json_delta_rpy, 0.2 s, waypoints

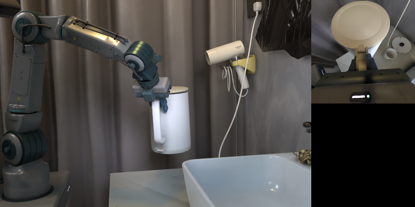R 511 -27 1067, 33 57 -75, 87 -50 0, 25. Camera 368 -1119 1203, 12 99 -11, 99 -12 -3

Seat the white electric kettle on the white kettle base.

{"arm": {"position": {"x": 25.1, "y": -19.4, "z": 6.6}, "rotation": {"roll": 1.0, "pitch": -0.5, "yaw": -2.4}, "grip": 0.00}}
